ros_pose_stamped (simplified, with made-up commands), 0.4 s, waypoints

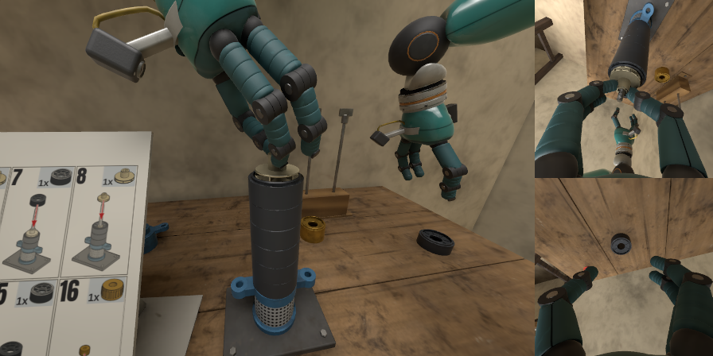R 458 -381 155, -5 -38 -92, 97 -25 5, 73, tips 0 -46 145, 12 44 147, -12 44 147. L 366 -57 247, -4 -50 -86, 95 26 -19, 18, tips 0 11 145, 12 -15 144, -12 -33 146. Base. Head -10 20. Camera 192 -16 282, 92 -16 -35, -17 -99 0
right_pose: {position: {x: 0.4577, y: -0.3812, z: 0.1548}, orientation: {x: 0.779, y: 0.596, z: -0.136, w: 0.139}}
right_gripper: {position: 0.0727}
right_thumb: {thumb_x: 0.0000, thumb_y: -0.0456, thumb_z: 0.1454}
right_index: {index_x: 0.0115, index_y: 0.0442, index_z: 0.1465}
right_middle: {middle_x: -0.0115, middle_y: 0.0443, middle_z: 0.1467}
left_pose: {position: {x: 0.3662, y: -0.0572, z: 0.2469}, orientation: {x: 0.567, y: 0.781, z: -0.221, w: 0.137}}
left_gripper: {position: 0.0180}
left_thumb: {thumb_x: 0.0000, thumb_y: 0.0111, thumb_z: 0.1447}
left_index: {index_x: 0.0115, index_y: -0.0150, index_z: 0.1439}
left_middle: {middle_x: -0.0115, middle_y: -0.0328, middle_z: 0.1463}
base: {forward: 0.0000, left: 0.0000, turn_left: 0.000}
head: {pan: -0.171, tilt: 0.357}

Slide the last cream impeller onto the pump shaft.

right_pose: {position: {x: 0.4435, y: -0.4205, z: 0.1133}, orientation: {x: 0.891, y: 0.412, z: -0.157, w: 0.105}}
right_gripper: {position: 0.0731}
right_index: {index_x: 0.0115, index_y: 0.0441, index_z: 0.1465}
right_middle: {middle_x: -0.0115, middle_y: 0.0446, middle_z: 0.1467}
left_pose: {position: {x: 0.3662, y: -0.0578, z: 0.2466}, orientation: {x: 0.568, y: 0.781, z: -0.222, w: 0.137}}
left_gripper: {position: 0.0024}
left_thumb: {thumb_x: 0.0000, thumb_y: 0.0023, thumb_z: 0.1411}
left_index: {index_x: 0.0115, index_y: -0.0029, index_z: 0.1391}
left_middle: {middle_x: -0.0115, middle_y: -0.0326, middle_z: 0.1462}
base: {forward: 0.0001, left: 0.0001, turn_left: 0.000}
head: {pan: -0.169, tilt: 0.358}
